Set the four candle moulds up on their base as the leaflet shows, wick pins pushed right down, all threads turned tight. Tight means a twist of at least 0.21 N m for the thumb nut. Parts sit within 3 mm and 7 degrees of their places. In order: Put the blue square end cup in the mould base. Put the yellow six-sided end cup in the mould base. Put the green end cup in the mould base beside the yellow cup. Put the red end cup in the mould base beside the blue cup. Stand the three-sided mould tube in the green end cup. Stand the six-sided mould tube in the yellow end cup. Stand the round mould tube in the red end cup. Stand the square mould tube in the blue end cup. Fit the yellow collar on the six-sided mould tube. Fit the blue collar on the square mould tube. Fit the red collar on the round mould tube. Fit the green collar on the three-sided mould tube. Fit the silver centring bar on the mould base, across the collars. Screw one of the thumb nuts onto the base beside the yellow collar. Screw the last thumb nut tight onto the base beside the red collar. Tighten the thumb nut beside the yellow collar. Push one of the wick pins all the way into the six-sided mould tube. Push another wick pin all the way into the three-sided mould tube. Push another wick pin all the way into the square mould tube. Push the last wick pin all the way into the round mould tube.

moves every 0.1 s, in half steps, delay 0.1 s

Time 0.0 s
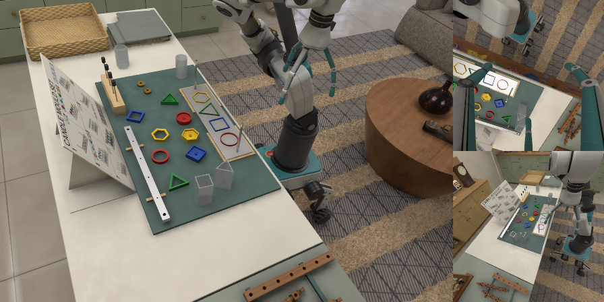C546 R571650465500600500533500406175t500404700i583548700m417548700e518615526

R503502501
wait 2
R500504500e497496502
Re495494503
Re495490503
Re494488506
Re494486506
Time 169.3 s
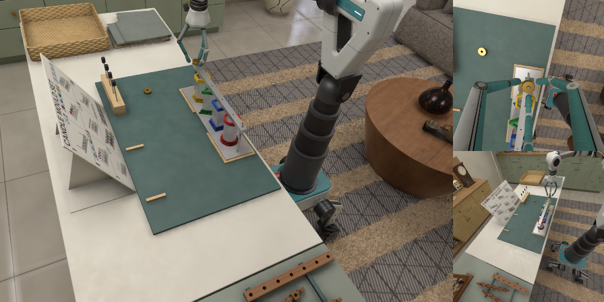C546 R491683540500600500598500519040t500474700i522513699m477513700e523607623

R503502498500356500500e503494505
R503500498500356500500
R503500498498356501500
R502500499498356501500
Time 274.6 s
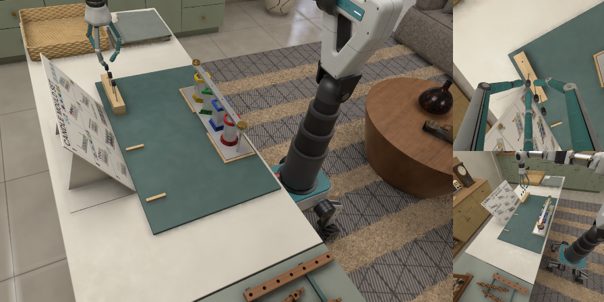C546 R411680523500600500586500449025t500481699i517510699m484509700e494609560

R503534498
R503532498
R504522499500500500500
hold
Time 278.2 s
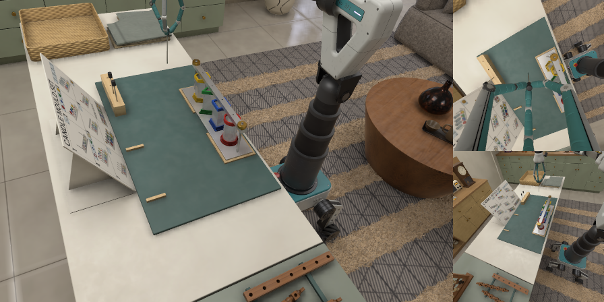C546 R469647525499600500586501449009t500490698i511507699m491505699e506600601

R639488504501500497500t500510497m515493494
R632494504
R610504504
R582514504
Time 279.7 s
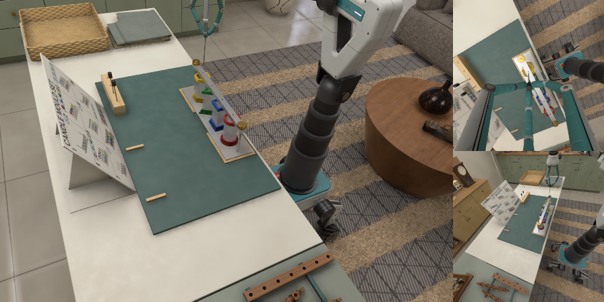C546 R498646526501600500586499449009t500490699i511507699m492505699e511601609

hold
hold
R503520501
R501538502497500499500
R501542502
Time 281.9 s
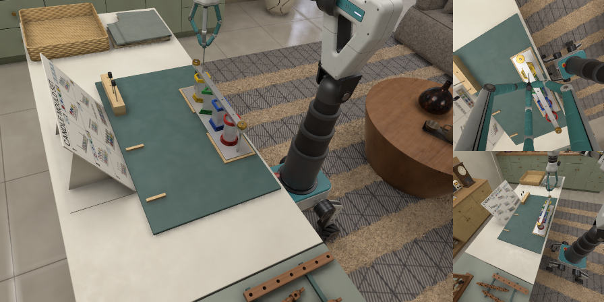C546 R498658526501600499586499449008t500490699i510507698m492505698e513604612

R503594501t501515494
R503596501
R503594501
R503586501
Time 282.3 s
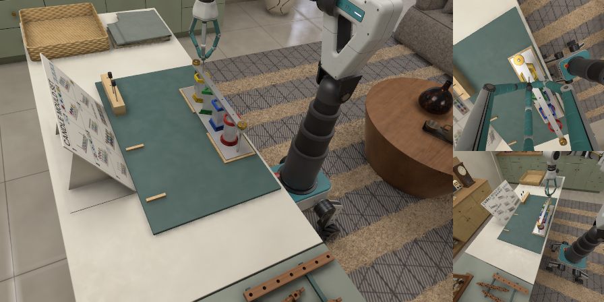C546 R498671526501600499586498449008t500491698i510507698m492505698e514608613

R503572501
R503556501
R503546501
R503540501
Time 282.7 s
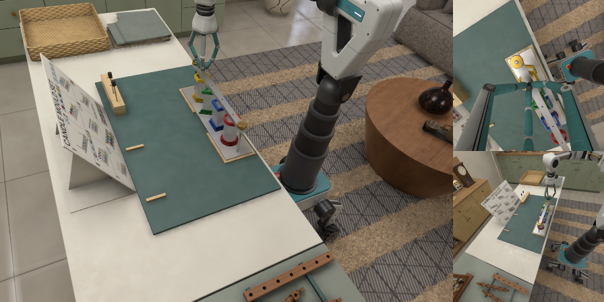C546 R498681526501600499586498449008t500491698i510507699m492505698e515611613

hold
R502520499
Rt501514495i478486490
hold
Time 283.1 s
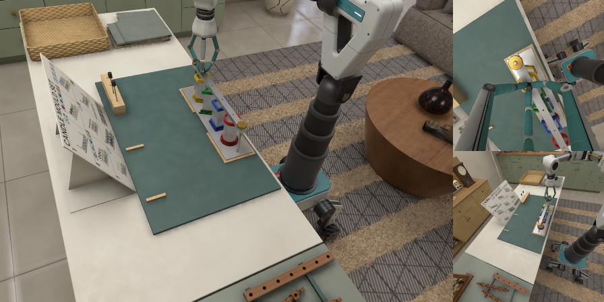C546 R498683526501600499586498449008t500491698i510507698m492505698e515612614

hold
R503508501
R503504501t501510497i483489493m516493494
R502502499t500504499i494496498m506497498
Rt500499500i501500500m499500500
Rt500499500i501501500m499500500
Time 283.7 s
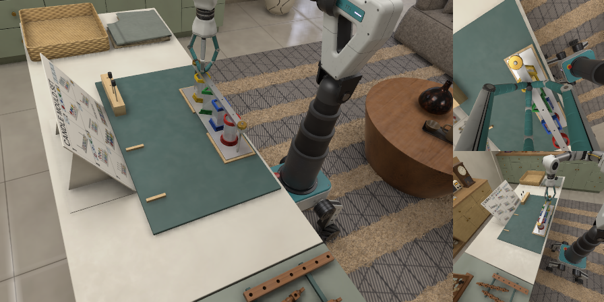C546 R498683526501600499586498449009t500491698i511507699m492505699e515612613

Rt500498500i501501500m499501500
Rt500498500i501501500m499501500
Rt500494500i505502500m494504500
Rt500493500i505502500
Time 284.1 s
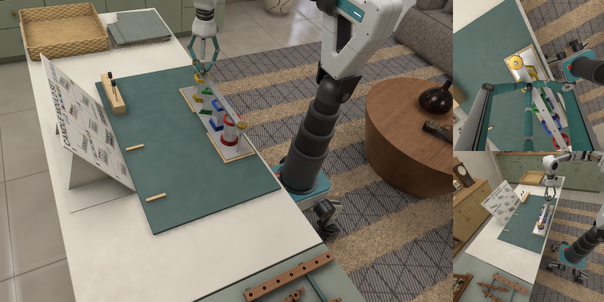C546 R498684526501600499586498449013t500488698i513509699m490506699e515612613

Rt500494501m495503501
Ri501500501
R503496501
R502476499t500499500m499500500
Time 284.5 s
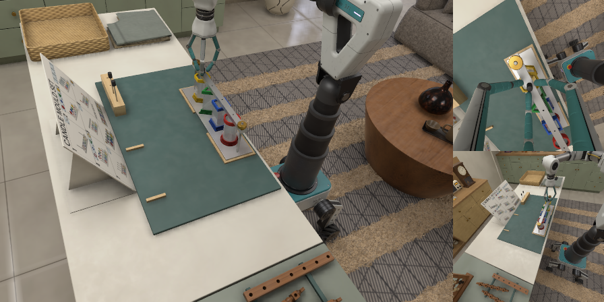C546 R498684526501600499586498449027t500481699i518511699m483510700e515612613

R496452498
R466440492e492474491
R428438485t500501500i499499500
R392450478
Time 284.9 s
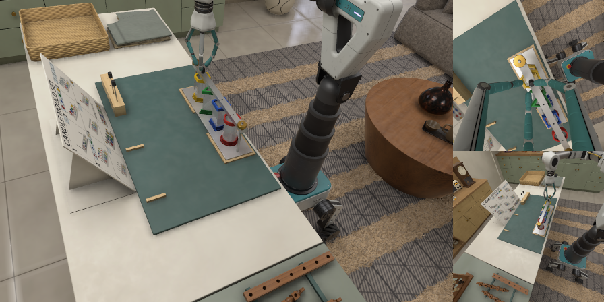C546 R495677526501600499586499449027t500480699i517510700m483510700e514611613

R373464474m501500500
R364478472501500502500
R360486473
R359492471
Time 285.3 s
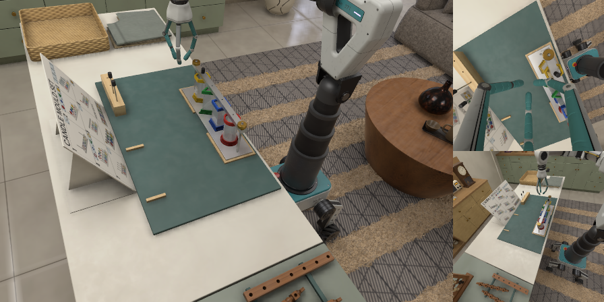C546 R475671522502600499586498449025t500481699i516510700m483510700e509608605

R357496472
R358502474
R358506474
R360510473
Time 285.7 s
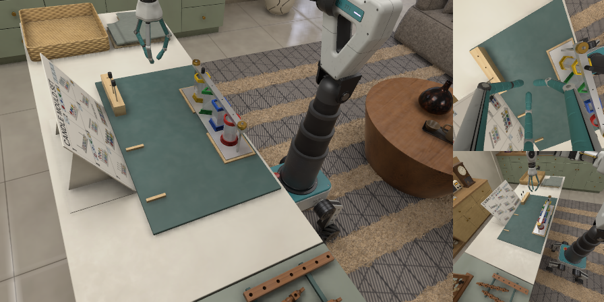C546 R451670518502600499586498449025t500481699i516510700m484510700e502608593

R360516473501500504500
R364524472
R373534474
R400544480
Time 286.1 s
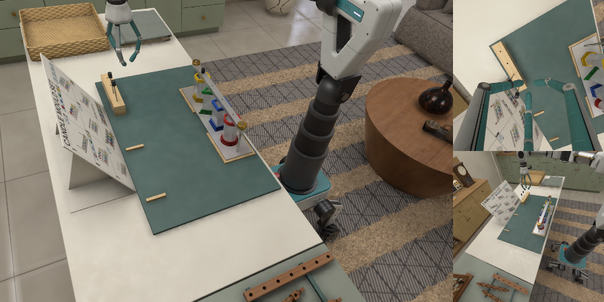C546 R429673514502600499586498449025t500481699i516510700m484510700e496608575

R432548488
R463538495
R484522498
hold
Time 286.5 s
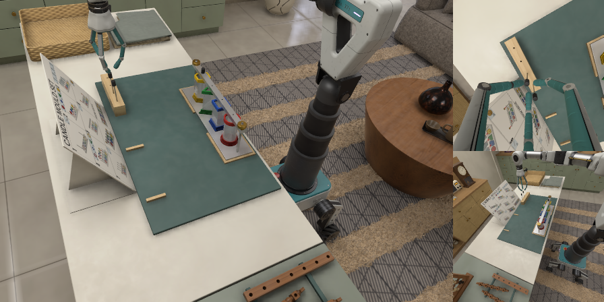C546 R417679512501600500586499449025t500481699i516510700m484510700e494609559

hold
R504502499501500502500
hold
R504502499
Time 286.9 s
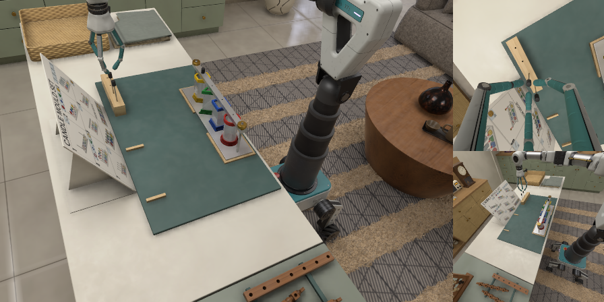C546 R416680512500600500586500449025t500481699i516510700m484510700e494610558

R504514499
R504526499
R506534501
R504532499
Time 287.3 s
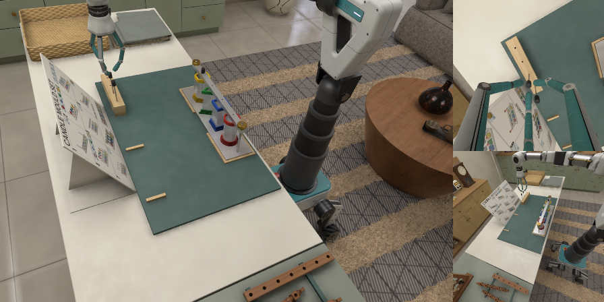C546 R416682512500600500586500449025t500481699i516510700m484510700e494610558

R504522499
hold
hold
Rt500502500i497498500m502498500
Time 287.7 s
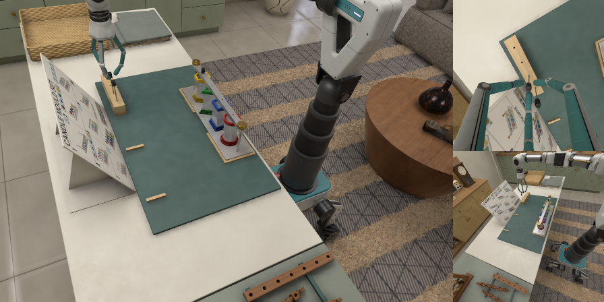C546 R416686512500600500586500449025t500481699i516510700m484510700e494612558

Rt500504500i495497500m504497500
Rt500504500i495497500m504497500
Rt500504500i495497500m504498500
Rt500504500i495497500m505498500
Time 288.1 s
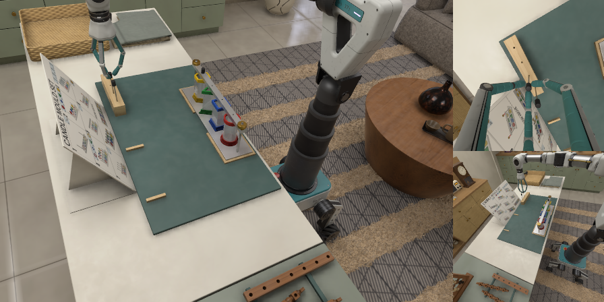C546 R417686512500600500586500449016t500485699i512507700m487507700e494612558

Rt500504500i495497500m504498500
Rt500505500i499500499m501500499
Rt500503499i494497498m505497498
Rt500507497i488493495m512493495
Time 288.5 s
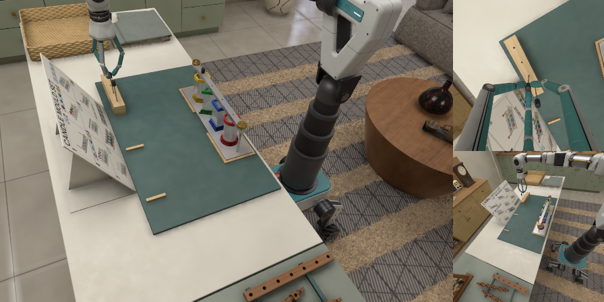C546 R417686512500600500586500449011t500489700i510506700m489507700e494612558

Rt500510495i482489492m517489493
Rt500511496m517491493
R504500499t500511496i484491493
hold
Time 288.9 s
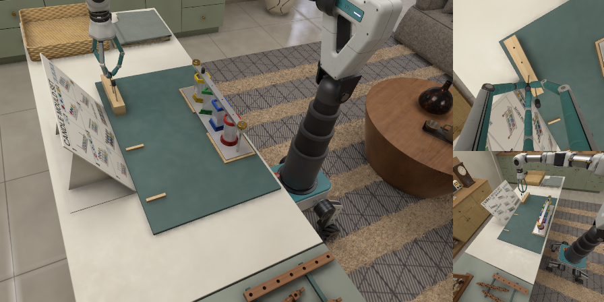C546 R417686512500600500586500449009t500489699i508504699m490506699e494612558

hold
hold
hold
R506500501
hold
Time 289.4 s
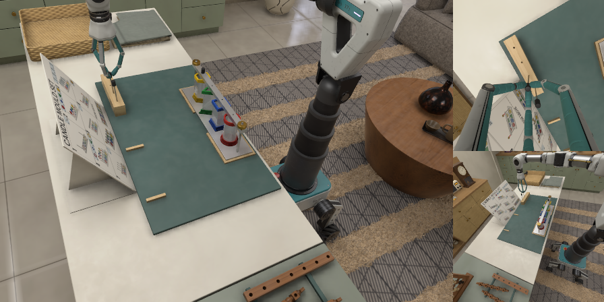C546 R417686512500600500586500449009t500489699i508504699m490506699e494612558

hold
hold
hold
R504476499
R506448498
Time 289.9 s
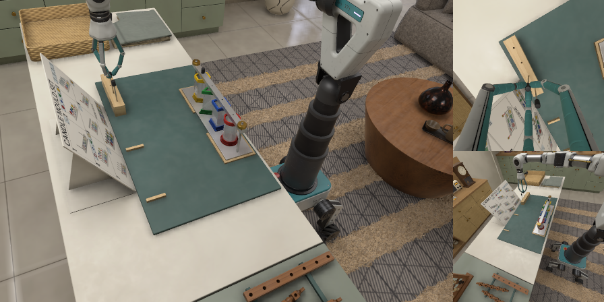C546 R417686512500600500586500449009t500489699i508504699m490506699e494612559

R509412499
R516390499
R545386499
R575392498
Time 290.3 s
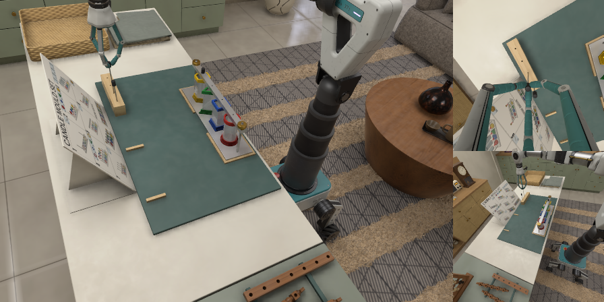C546 R418673512500600500586500449009t500489699i508504699m490506699e494607560

R603408497
R622424496i483492493e517472587
R632440497
R638450495
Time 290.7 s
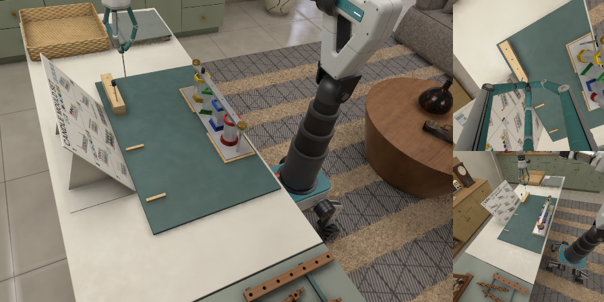C546 R433658511499600500586501449009t500489699i508505699m490506699e496602572

R643458494
R644462493
R645466495
R645470495
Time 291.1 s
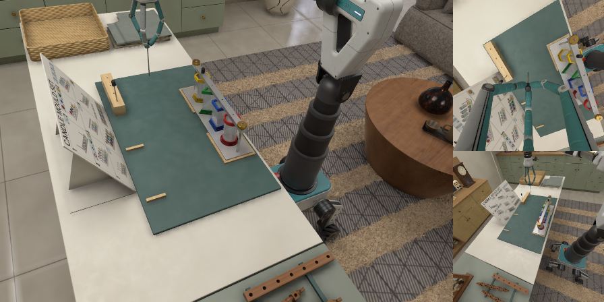C546 R455651510499600500586501449008t500489699i508505699m490506699e499600584

R645474495
R647478494502500499500
R647482494e513488530
R647484494
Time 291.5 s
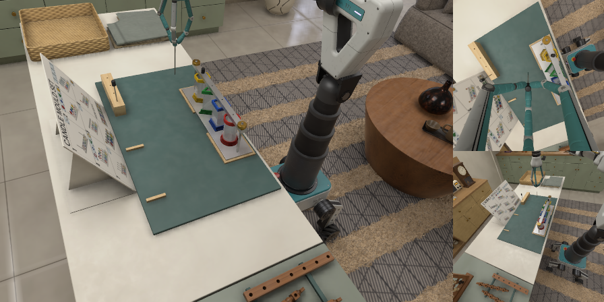C546 R477647510499600500586501449008t500489699i508505699m490506699e501600591

R644488493
R638494495
R615506496
R586514496
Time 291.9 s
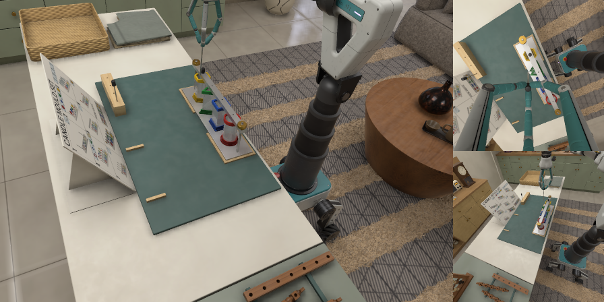C546 R500645508498600500586502449008t500489699i508505699m490506699e502598593

R552514499
R528510498
R512506499499500498500
hold
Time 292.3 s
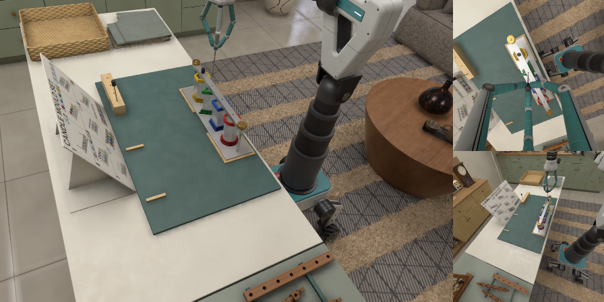C546 R508647508499600500586501449008t500489699i508505699m490506699e502598593

hold
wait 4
R502502496
hold
hold
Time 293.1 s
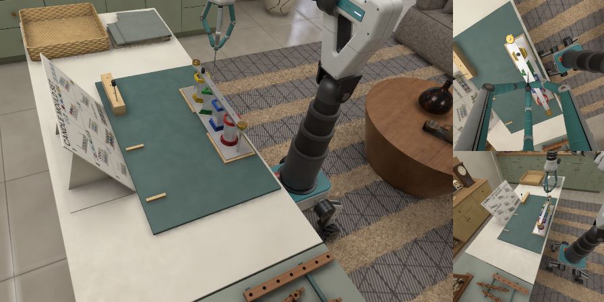C546 R508647508499600500586500449008t500489699i508505699m490506699e502599593

hold
hold
R501520502496500501500
R501536502493500500500
R499538503
